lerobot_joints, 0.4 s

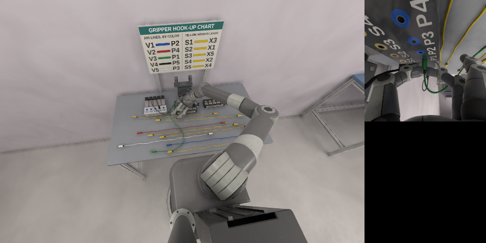R joints 58 100 75 94 129 -54 51, 657 88 917, 16 67 -73, -96 27 4, 5, tips 0 -17 158, 30 92 177, 0 12 160, -30 92 177. Torso joints 908. Base. Camera 7 146 1762, 51 -8 -86, -15 -99 0
{"j1.pos": 58.3, "j2.pos": 99.8, "j3.pos": 75.4, "j4.pos": 94.1, "j5.pos": 129.4, "j6.pos": -53.8, "j7.pos": 50.6, "grip.pos": 4, "thumb_x.pos": 0.0, "thumb_y.pos": -17.0, "thumb_z.pos": 158.1, "index_x.pos": 30.3, "index_y.pos": 92.3, "index_z.pos": 177.0, "middle_x.pos": 0.0, "middle_y.pos": 11.8, "middle_z.pos": 160.5, "ring_x.pos": -30.3, "ring_y.pos": 92.3, "ring_z.pos": 177.0, "t1.pos": 908.2, "forward.pos": 0.0, "left.pos": 0.0, "turn_left.pos": 0.0}

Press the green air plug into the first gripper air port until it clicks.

{"j1.pos": 58.3, "j2.pos": 99.8, "j3.pos": 75.4, "j4.pos": 94.2, "j5.pos": 129.4, "j6.pos": -53.8, "j7.pos": 50.6, "grip.pos": 17, "thumb_x.pos": 0.0, "thumb_y.pos": -25.4, "thumb_z.pos": 157.8, "index_x.pos": 30.3, "index_y.pos": 122.0, "index_z.pos": 159.0, "middle_x.pos": 0.0, "middle_y.pos": 23.5, "middle_z.pos": 159.8, "ring_x.pos": -30.3, "ring_y.pos": 121.9, "ring_z.pos": 159.0, "t1.pos": 908.1, "forward.pos": -0.2, "left.pos": 0.0, "turn_left.pos": 0.0}
